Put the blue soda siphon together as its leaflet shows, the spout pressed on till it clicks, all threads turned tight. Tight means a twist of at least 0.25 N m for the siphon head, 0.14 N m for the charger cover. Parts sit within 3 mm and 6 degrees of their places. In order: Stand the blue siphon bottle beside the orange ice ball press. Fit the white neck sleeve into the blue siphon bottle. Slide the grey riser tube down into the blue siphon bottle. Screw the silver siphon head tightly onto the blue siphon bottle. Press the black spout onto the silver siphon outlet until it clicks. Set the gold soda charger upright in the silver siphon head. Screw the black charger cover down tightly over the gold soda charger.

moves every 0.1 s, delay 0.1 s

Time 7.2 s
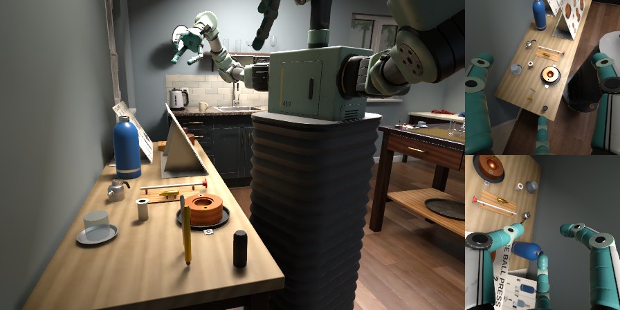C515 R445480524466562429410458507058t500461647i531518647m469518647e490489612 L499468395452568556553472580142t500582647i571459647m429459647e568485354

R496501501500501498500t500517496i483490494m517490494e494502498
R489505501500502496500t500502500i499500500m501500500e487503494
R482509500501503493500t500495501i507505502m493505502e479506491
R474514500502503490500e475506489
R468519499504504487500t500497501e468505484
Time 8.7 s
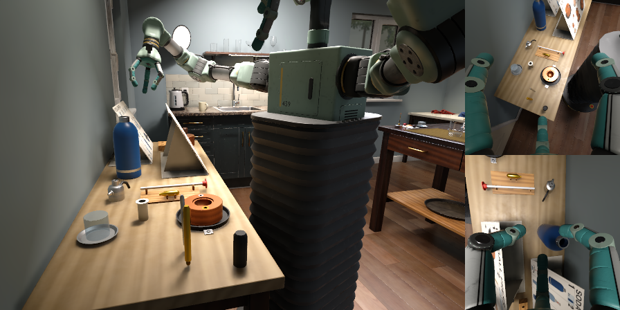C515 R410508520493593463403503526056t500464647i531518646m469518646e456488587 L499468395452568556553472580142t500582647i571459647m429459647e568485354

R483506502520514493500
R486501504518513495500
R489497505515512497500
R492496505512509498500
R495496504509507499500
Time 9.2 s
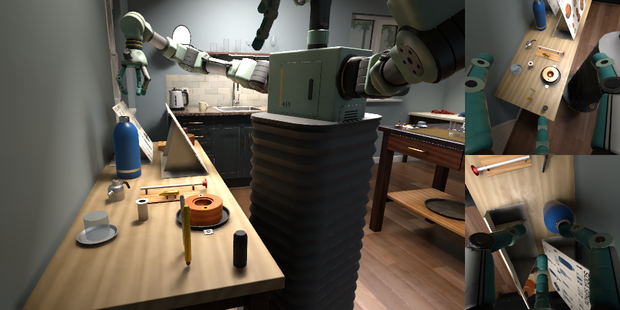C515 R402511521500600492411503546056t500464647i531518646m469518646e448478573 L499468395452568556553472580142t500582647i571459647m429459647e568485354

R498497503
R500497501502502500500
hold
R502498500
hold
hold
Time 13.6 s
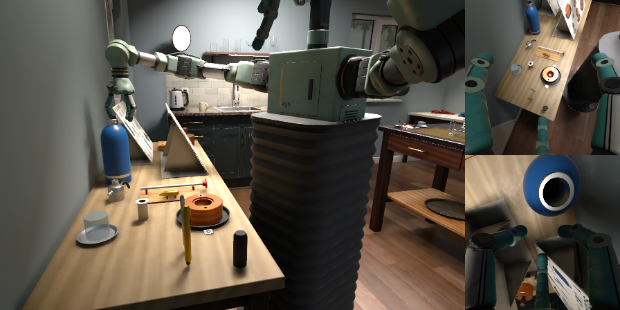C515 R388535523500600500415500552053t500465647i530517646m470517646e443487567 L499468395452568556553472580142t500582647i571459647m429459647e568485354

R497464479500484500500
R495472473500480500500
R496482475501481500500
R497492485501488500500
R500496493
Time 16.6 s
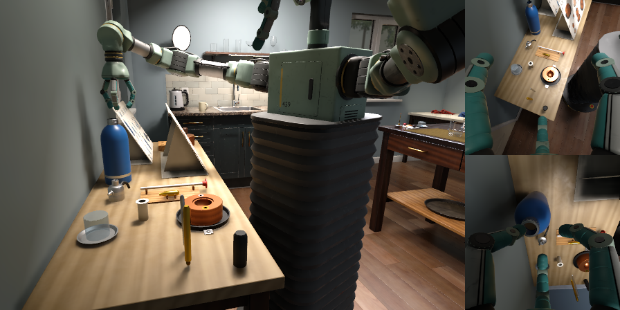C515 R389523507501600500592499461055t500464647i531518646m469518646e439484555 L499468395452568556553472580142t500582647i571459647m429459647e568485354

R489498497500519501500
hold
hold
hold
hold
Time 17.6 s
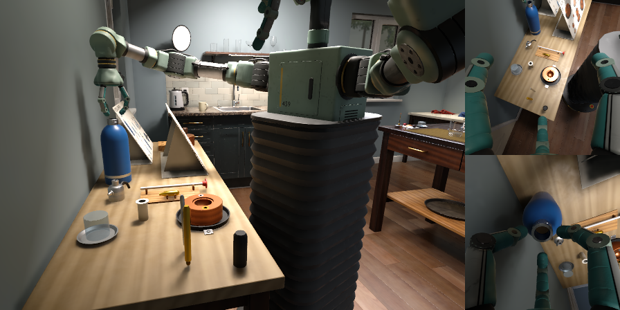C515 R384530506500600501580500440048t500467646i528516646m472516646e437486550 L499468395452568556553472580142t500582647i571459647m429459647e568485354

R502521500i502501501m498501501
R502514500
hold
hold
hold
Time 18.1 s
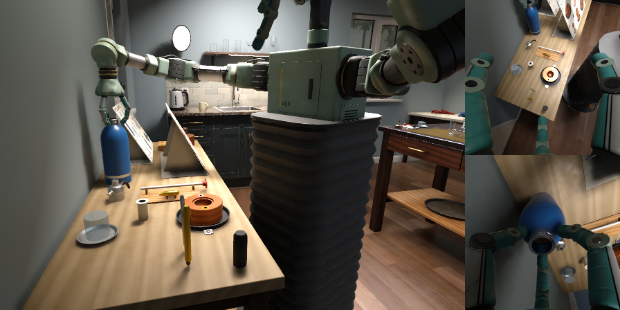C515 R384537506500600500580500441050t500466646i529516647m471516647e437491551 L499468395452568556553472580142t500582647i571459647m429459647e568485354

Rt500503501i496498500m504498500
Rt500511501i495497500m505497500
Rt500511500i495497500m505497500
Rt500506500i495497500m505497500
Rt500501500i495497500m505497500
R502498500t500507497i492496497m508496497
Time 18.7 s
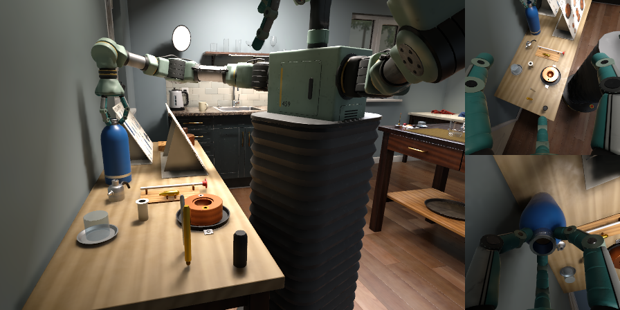C515 R384537506500600500580500440036t500475647i523513647m477513647e437491551 L499468395452568556553472580142t500582647i571459647m429459647e568485354

Rt500516493i484491492m516491492
Rt500519491i480489489m519489489
Rt500512495i488493494m511494494
Rt500511496
Ri487493494m512493494
Rt500513495i486491493m514492493
Ri485491492m515491493
hold
hold
Ri486491493m514492493
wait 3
R503488499
R504479499
R508468496t500514494i484490492m516491492
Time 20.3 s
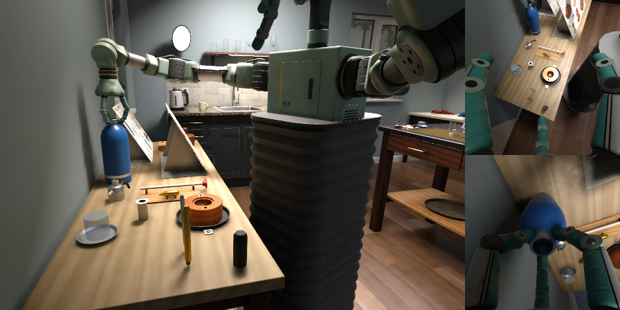C515 R384537506500600501580500440032t500477646i521512646m479512646e437491552 L499468395452568556553472580142t500582647i571459647m429459647e568485354

R515464494500498500500t500516493i482489491m518489491
R527461488500497500500t500518492i480488489m520488489
R536464484500496500500t500519491i479487488m521487488
R543466480500495500500t500518492m520488489e503483501
R544469479500495500500e504483501
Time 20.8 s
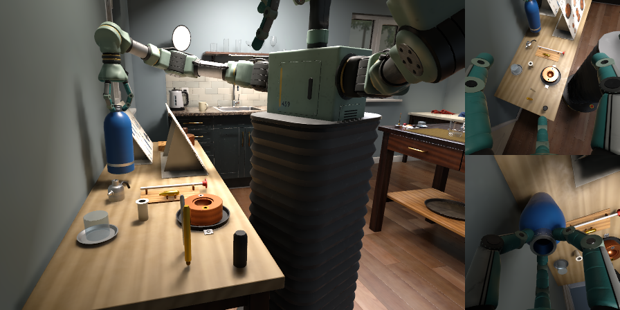C515 R392523502500600500582500443031t500477646i521512646m479512646e438484552 L499468395452568556553472580142t500582647i571459647m429459647e569485354

R545469479500495500500e503483498
R545469479500495500500t500517492i480488489e502482494
R545469479500495499500e503479493
R545470479500495499500e502479489
R545470479500495499500e502480487
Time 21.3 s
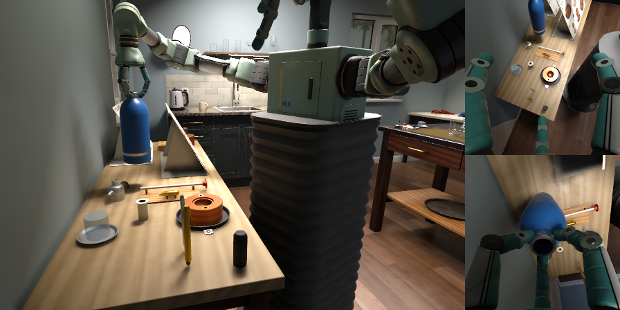C515 R410511493499600501586501449031t500477646i521512646m479512646e440476553 L499468395452568556553472580142t500582647i571459647m429459647e568485354

R545471477500494500500e500483482
R544472475500494500500e501481480
R543475472500493500500e501480476
R541480468500492499500e500482471
R539485464500491499500e498488465
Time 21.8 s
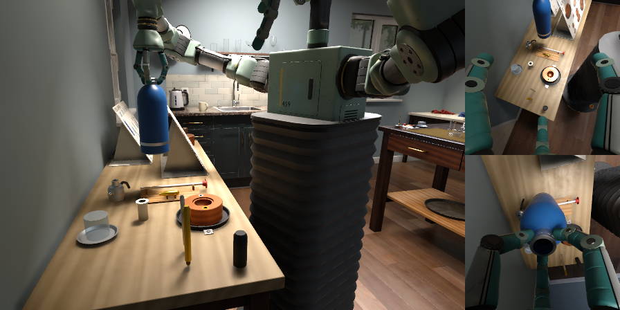C515 R429500483499600501590501457031t500477646i521512646m479512646e440468547 L499468395452568556553472580142t500582647i571459647m429459647e568485354

R535491459499491499500e497493459
R532497456499490500500e497497455
R526504453499489500500e497501452
R522509452500489500500e498504451
R516515452500489500500
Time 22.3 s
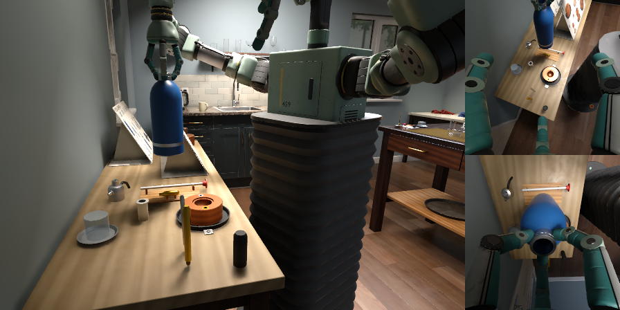C515 R444497465499600500596501471031t500477646i521512646m479512646e440464530 L499468395452568556553472580142t500582647i571459647m429459647e568485354

R512518452500490500500
R508521453499490500500
R505523454499490500500
R504524455499489500500
R503524455499489500500
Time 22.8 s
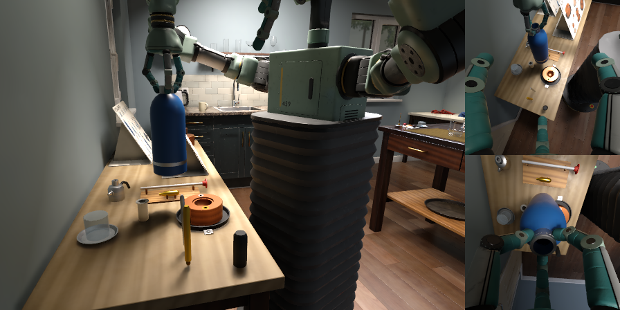C515 R449507443500600501599500487031t500477646i521512646m479512646e440469509 L499468395452568556553472580142t500582647i571459647m429459647e568485354

R504524454499490500500
R504525454499490500500
R504524454499490500500
R504524456500490500500
R503522460499491501500
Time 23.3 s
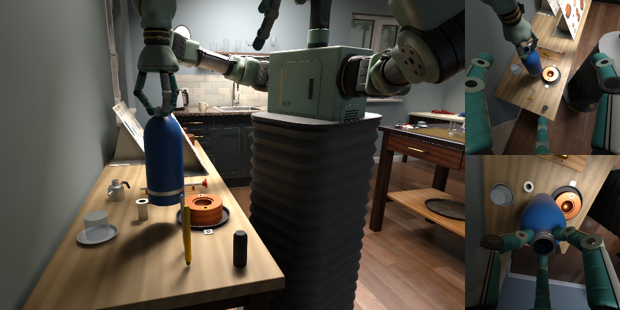C515 R451519422500600500600500503031t500477646i521512646m479512646e445475490 L499468395452568556553472580142t500582647i571459647m429459647e569485354

R503522465499492501500
R502522477499494501500
R502522488
R501518498
R500514502i480487489m519488490
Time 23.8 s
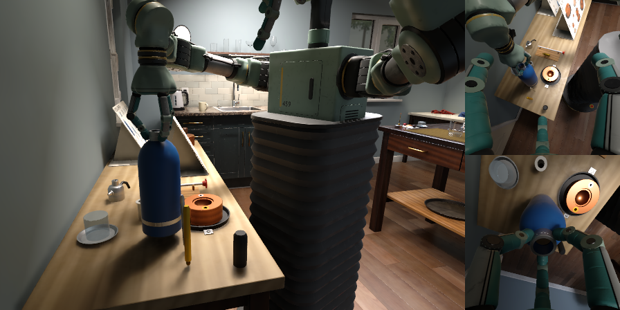C515 R452531407500600501599500514031t500477646i521512646m479512646e451481477 L499468394452567556553472580142t500582647i571459647m429459647e568485354

R500510503
R501507502
R501504501
hold
hold
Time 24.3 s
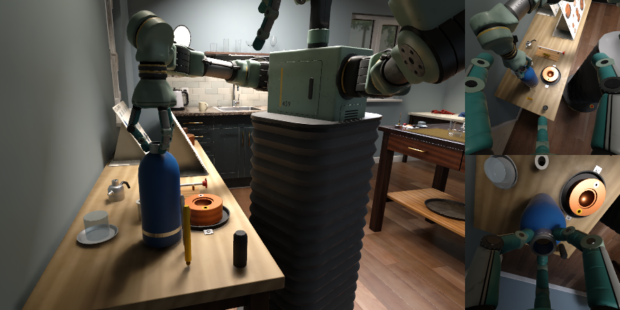C515 R452537407500600500599500514031t500477646i521512646m479512646e450485477 L499468395452567556553472580142t500582647i571459647m429459647e569485354

hold
hold
hold
R501497503
R500497504
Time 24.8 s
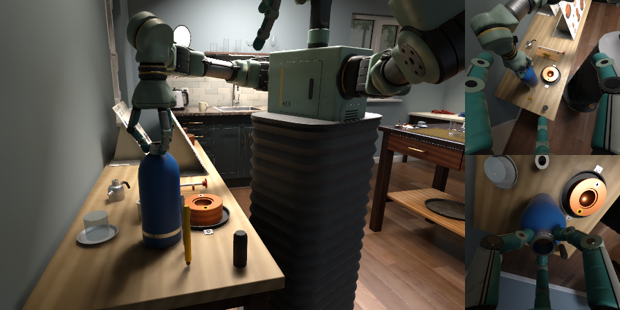C515 R451537406500600500599500514031t500477646i521512646m479512646e450486477 L499468395452567556553472580142t500582647i571459647m429459647e568485354

R500497505
hold
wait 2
R500500502t500514494i484489491m516491492
Rt500505498i494496497m506496497
Rt500499500i501500500m499500500
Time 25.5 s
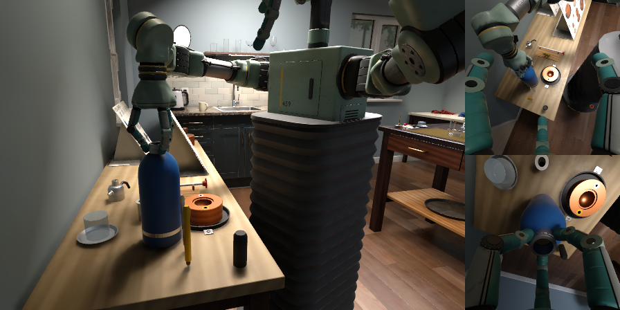C515 R451537407500600500599500514032t500477646i521512646m479512646e449486478 L499468395452567556553472580142t500582647i571459647m429459647e568485354

Rt500498500i502501500m498501500
Rt500497500i503501500m498501500
Rt500496500i503502500m497502500
Rt500491500i506504500m494504500
Rm494505500
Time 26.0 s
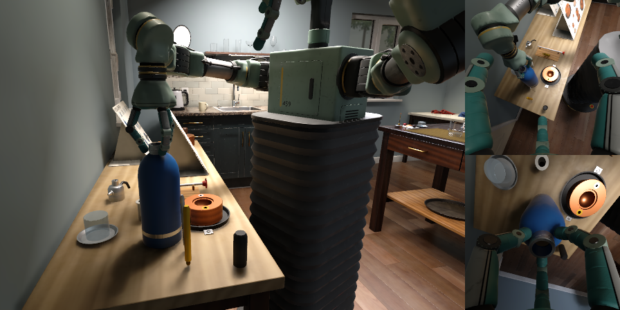C515 R451537407500600500599500514042t500472646i525514646m473514646e449486478 L499468395452567556553472580142t500582647i571459647m429459647e568485354

Ri504502500m495504500
Rm499501500
R501498502m501499500
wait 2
R501487502t500498500i502501500m499500500
R499473503500501500500
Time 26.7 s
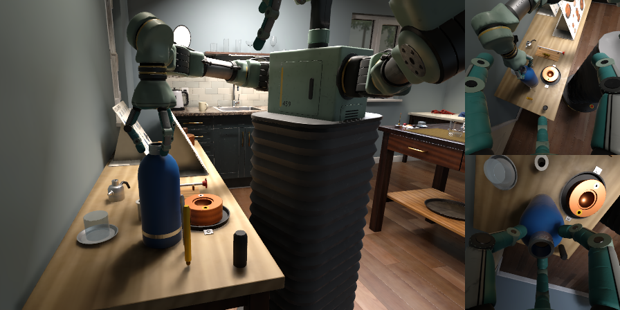C515 R451537407500600500599500514053t500466646i529517646m470517646e449486478 L499468395452567556553472580142t500582647i571459647m429459647e568485354

R494456508500507500500m499501500
R487449516501515499500
R477449527503526498500
R471459534504534498500e497479514
R471492533506540499500e493500514
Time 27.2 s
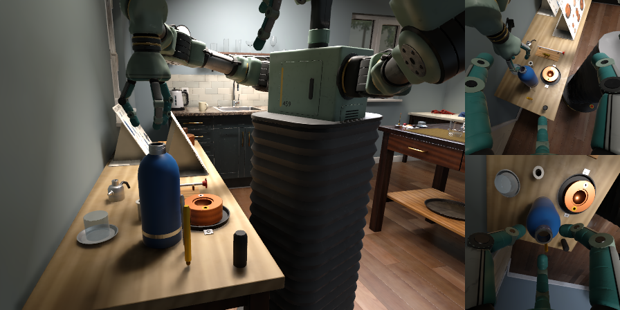C515 R447520411501600501600499499056t500464646i531518646m469518646e450474481 L500468395452567556553472580142t500582647i571459647m429459647e568485354

R475528528506541499500e487525511
R481558521507539500500
R485568517506535500500
R488570514506533501500
R489569515505533500500
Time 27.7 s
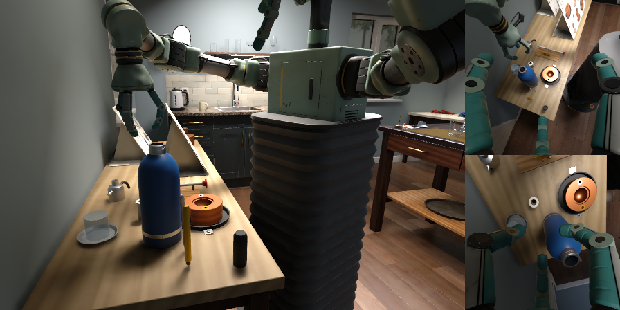C515 R436531423505599509582501443056t500464646i531518646m469518646e445483487 L499468395452567556553472580142t500582647i571459647m429459647e568485354

R489566515505532501500
R489561514504530501500
R491549511504523501500
R494535508502517500500
R497518505501509500500
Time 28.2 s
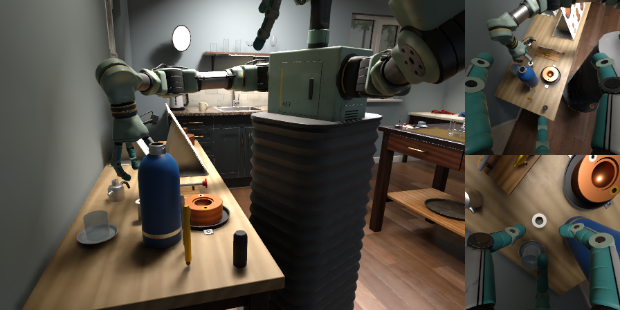C515 R431560428509599513547507412056t500464646i531518646m469518646e442503489 L499468395452567556553472580142t500582647i571459647m429459647e569485354

hold
hold
hold
hold
hold
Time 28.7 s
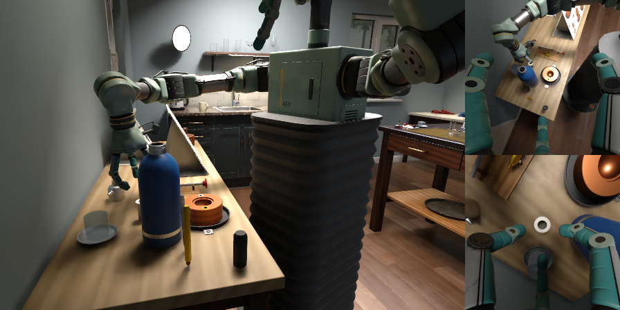C515 R430565429511599514540508409056t500464646i531518646m469518646e443507490 L499468395452567556553472580142t500582647i571459647m429459647e568485354

R501499502
R502504502t500505500i496498500m504498500
R502514503
R503524504m504498500
R502528504t500503499i496497499m505497499
R502528504t500501500i499499500m501499500
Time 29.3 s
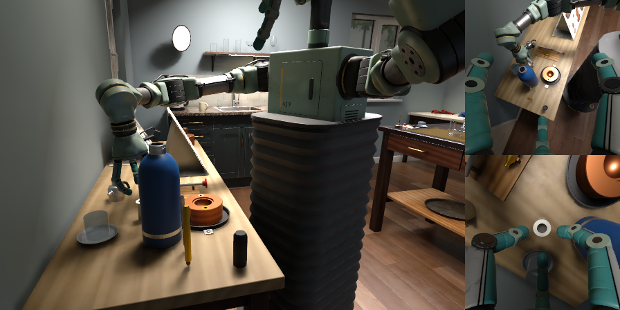C515 R431571430511599514540508409047t500469646i528516646m473516646e443510490 L499468395452567556553472580142t500582647i571459647m429459647e568485354

R502526504t500504499i495497499m505497499
R503524504501500500500t500499501i501501501m499501501
R503522503
R502517503
hold
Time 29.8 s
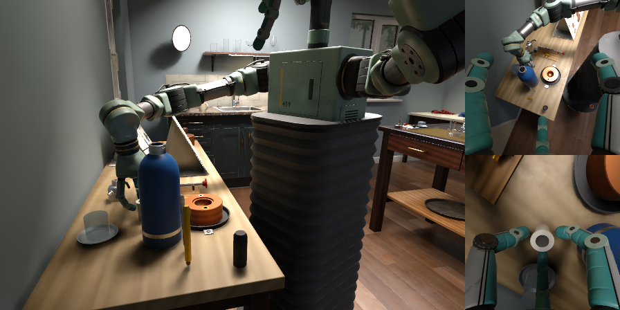C515 R432582431511598515540509409045t500469647i526515647m474515647e444517490 L499468395452567556553472580142t500582647i571459647m429459647e568485354

R501502502m499500500
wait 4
R501499501
hold
hold
Rt500506500i495497500m505497500
hold
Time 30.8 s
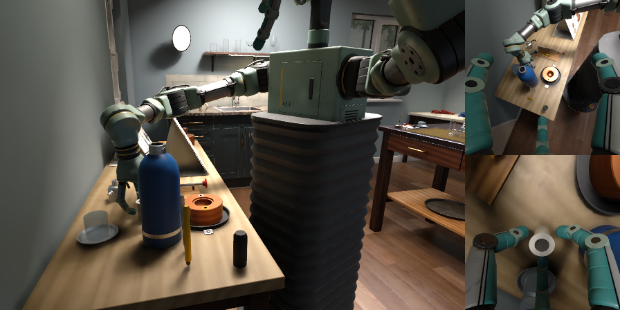C515 R432584431511598515540509409046t500469647i527516647m473515647e445519490 L499468395452567556553472580142t500582647i571459647m429459647e568485354

Rt500506500i495497500m505497500
Rt500506500i495497500m505497500
Rt500506500i495497500m505497500
Rt500506500i495497500m505497500
Rt500506500i495497500m505497500
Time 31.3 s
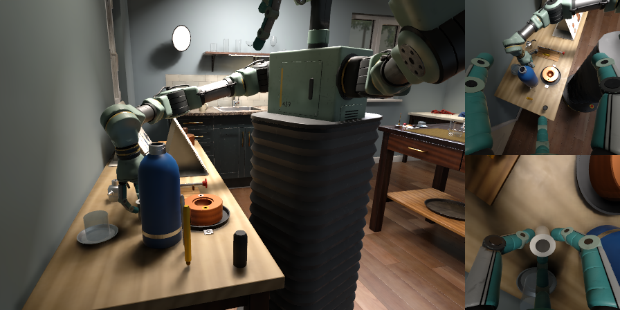C515 R432584431511598515540509409027t500479647i519511647m481511647e445519490 L499468395452567556553472580142t500582647i571459647m429459647e568485354

Rt500502499i498499499m502499499
Rt500506497i492496496m508495496
Rt500511494i486492492m514492492
Rt500513493i483490490m518490490
hold
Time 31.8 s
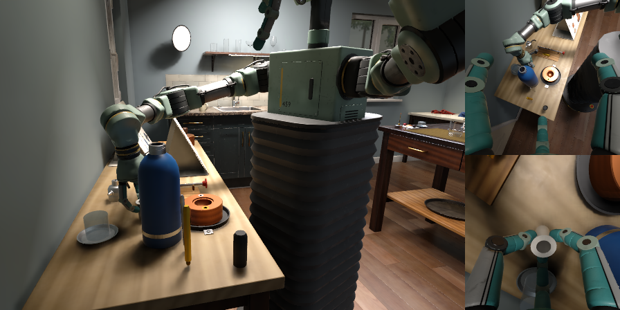C515 R432584431511598515540509409022t500482646i517510646m483510647e445519490 L499468395452567556553472580142t500582647i571459647m429459647e568485354

Rt500512495
Ri484491492
hold
hold
R500487501
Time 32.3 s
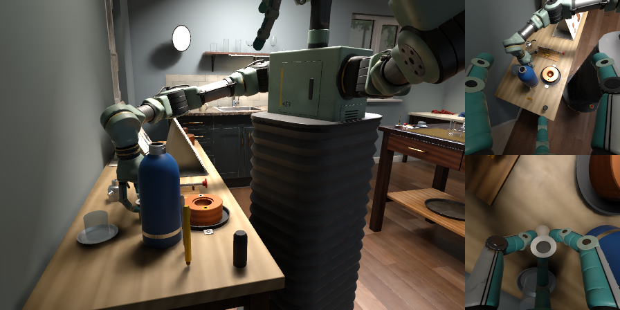C515 R432584431511598515540509409022t500482646i517510646m483510646e445519490 L499468395452567556553472580142t500582647i571459647m429459647e568485354

R499473500e499488497
R498456498
R499448497499500500500
R501440495498500502500
R505437494496500503500
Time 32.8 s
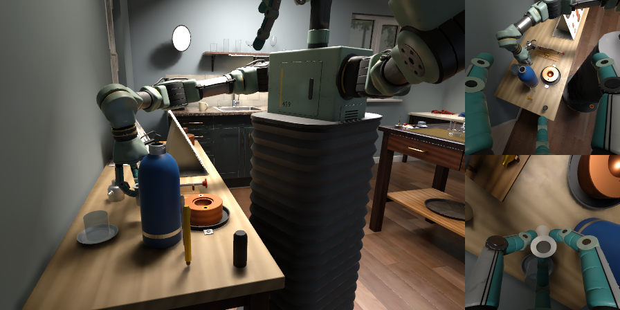C515 R431570429510598514540509409022t500482646i517510646m483510646e443512490 L499468395452567556553472580142t500582647i571459647m429459647e568485354

R509435492495500504500
R511435491493500504500i483492492m516489491
R512434490493500504500
R512434490492500505500
R513434490493500505500
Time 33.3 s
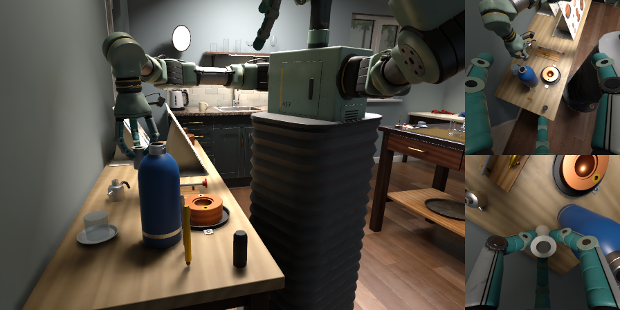C515 R434541425504600505540503408022t500482646i517510646m483510646e441496491 L499468395452567556553472580142t500582647i571459647m429459647e568485354

R514435490493500505500
R518438485495500503500
R522446479497500501500
R528469470502500497500
R532493466506500493500
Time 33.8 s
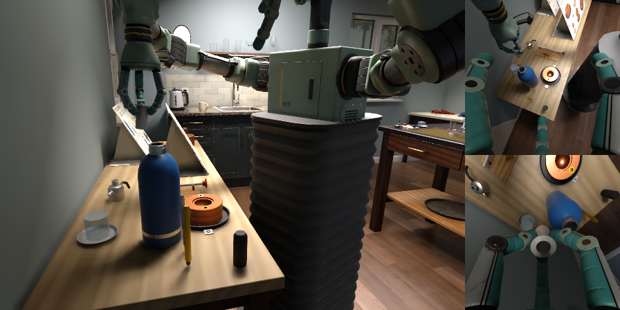C515 R442515417499600497540497408022t500482646i517510646m483510646e445478488 L499468395452568556553472580142t500582647i571459647m429459647e568485354

R529510470508499492500
R520514479507499493500
R510510491
hold
R501500503
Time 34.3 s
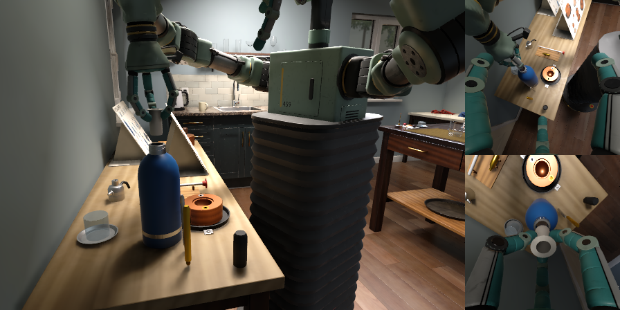C515 R452518406508599507540503409022t500482646i517510646m483510646e456475471 L499468394452567556553472580142t500582647i571459647m429459647e568485354

hold
hold
hold
hold
Rm517491491
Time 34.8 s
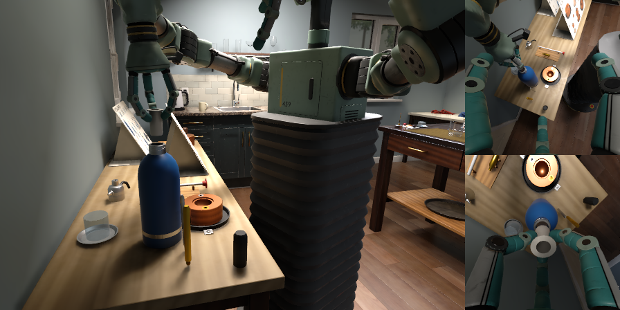C515 R452518406508599506540502409022t500482646i517510646m483510646e456476471 L499468395452567556553472580142t500582647i571459647m429459647e568485354

R500500503
hold
hold
R501499502
hold
hold
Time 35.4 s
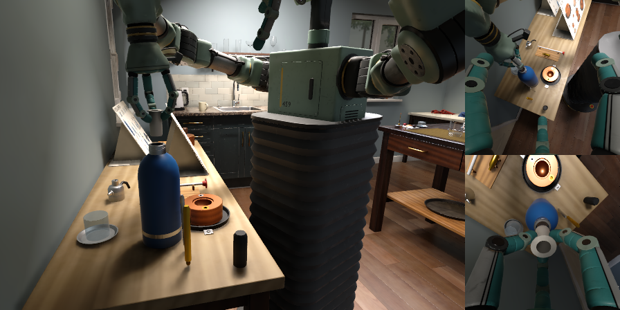C515 R451518407508599506540502409022t500483646i517510646m483510646e456476471 L499468395452567556553472580142t500582647i571459647m429459647e568485354

R501504501501500500500
R501510501502500499500
R501516501
R501518502
R501518502
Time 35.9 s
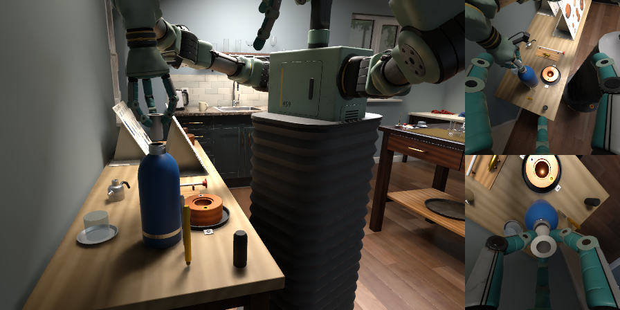C515 R452521406509599508540504409022t500483646i517510646m483510646e457478470 L499468395452567556553472580142t500582647i571459647m429459647e568485354

R500518503e497519499
R500516502
R501514503
R501509502
hold
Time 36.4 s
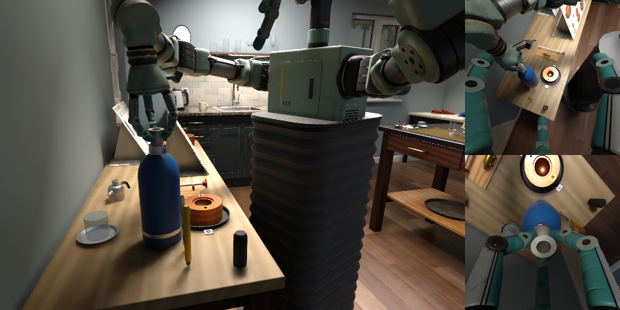C515 R452530406509599508540504409022t500483646i517510646m483510646e455485470 L499468395452567556553472580142t500582647i571459647m429459647e568484354

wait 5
R501498503
hold
hold
hold
Rt500509496i487494494m513492493
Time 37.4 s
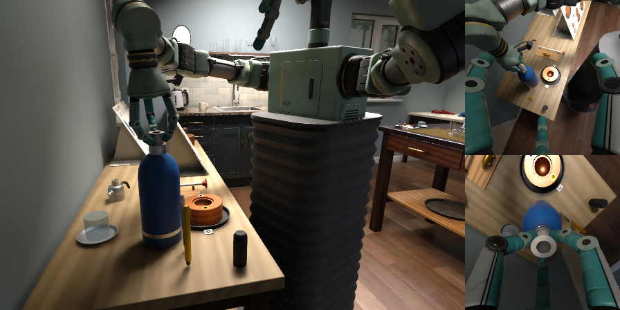C515 R452531406509599508540504409022t500483646i517510646m483510646e454485471 L499468395452567556553472580142t500582647i571459647m429459647e568485354

Rt500503499i496498498m504497498
Rt500499500i501500500m499500500
Rt500498500i502501500m498501500
Rt500497500i502501500m498502500
Rt500496500i503502500m497502500
R500498502t500488500i510506500m490505500
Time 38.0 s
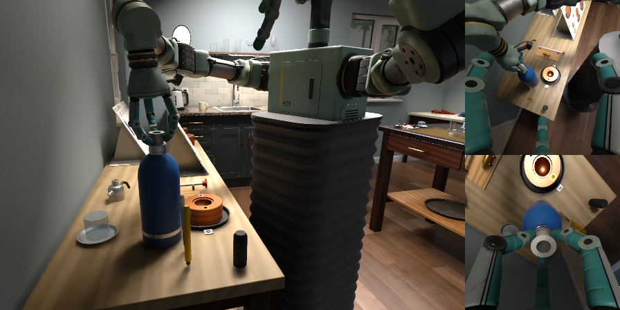C515 R452531406509599508540504409027t500480647i519511647m481512647e454485471 L499468395452567556553472580142t500582647i571459647m429459647e568485354

Rt500489500i509505500m492504500
Rt500492500m494503500
hold
hold
hold
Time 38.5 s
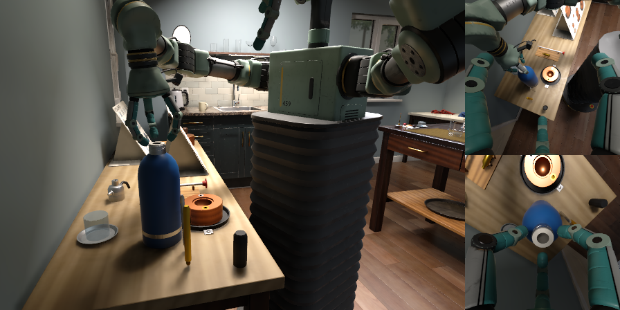C515 R451530406509599508540504409049t500467647i529517647m472516647e455485471 L499468395452567556553472580142t500582647i571459647m429459647e568485354

R501488502i499499500 L501500510498500500500t500496500i496502500m504502500
R500477502 L502503519495500501500t500488500i489506500m511506500
R500468501 L503506533490500501500t500488500i490506500m510506500
R500470502 L504509544487499502500t500490500i491506500m509506500
R501479502 L504513554484500502500t500494500i491506500m509506500
L503517559484500502500t500495500i490506500m510506500e471490512
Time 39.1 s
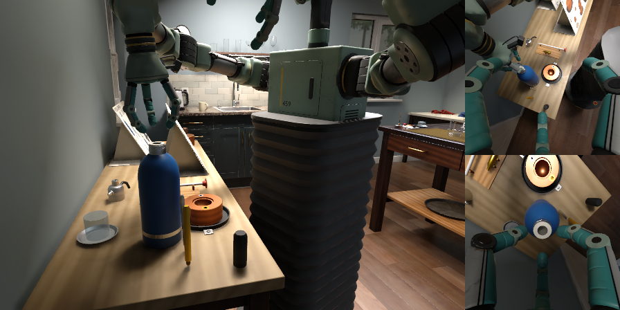C515 R451522406509599508540504409049t500467647i528516647m472516647e457479470 L500470403451572549553480582122t500569647i560466647m440466647e566483355

L501521559484502502500t500495500i490505500m510505500e466490515
R500499502 L499525558485503501500t500494500i490505500m510505500e463491517
L497529554487504501500t500492500i490505500m510505500e462494519
L496533552489505501500t500492500i490506500m510506500
L493538548491507501500t500491500i490506500m510506500
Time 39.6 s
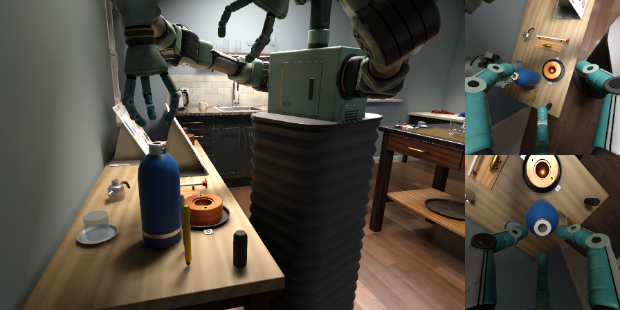C515 R451519406509599508540504409049t500467647i528516647m472516647e458477469 L500481428450580532555502583092t500559647i545474647m455474647e552478361

L491542544493509500500t500491500i490506500m510506500
L488545539495510499500t500492500i489506500m511506500
L486547535497511499500t500489500i490506500m510506500
L484550531499512499500t500488500i495503500m505503500e475542514
L483551528500512498500t500488500i496502500m504502500e479547512
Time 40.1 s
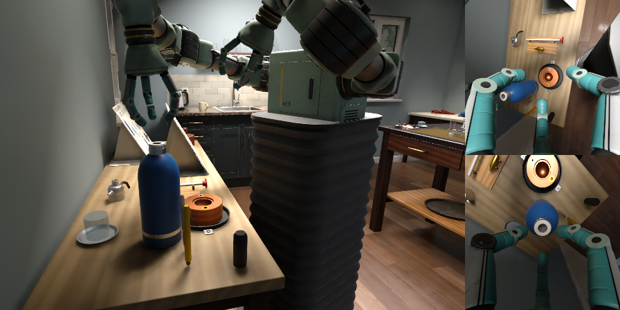C515 R451519406509599508540504409049t500467647i528516647m472516647e458477469 L495500446454584529566510575060t500545647i530483647m471483647e536484370

L483552526501513498500t500497499i497502499m503502499e484549512
L482552525501513498500t500492498i488507496m512507496e489547510
L482553525501513498500t500496500i500501500m500501500e491548511
L482552525501512498500i503499501m497499501
L482552525501512498500t500498501
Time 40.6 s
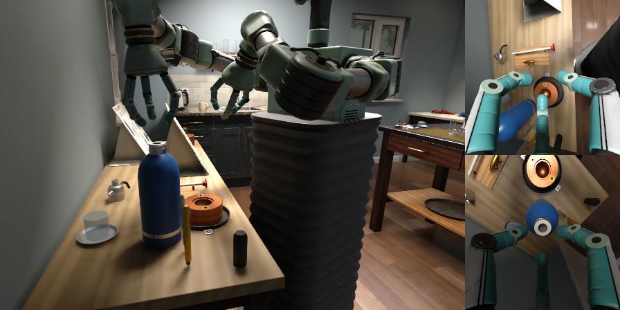C515 R451519406509599508540504409049t500467647i528516647m472516647e458477469 L487524458463585538579507561037t500532646i521488645m479488645e528503376

L482552524501512499500
L482552524501513499500t500499500i501499500m499499500
L482552524501513498500e496539519
L482552525501513498500
L482552525501512498500
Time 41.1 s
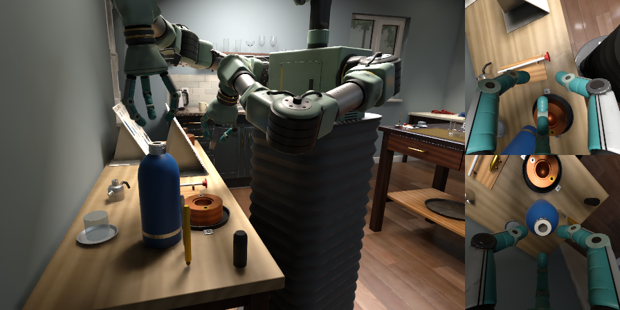C515 R451519406509599508540504409049t500467647i528516647m472516647e458477469 L479547469474585546590504544044t500530647i526485647m474485647e524520384

L483549523501512499500
L485544521501510499500
L489534516501508499500
L492524512501506499500
L496512506
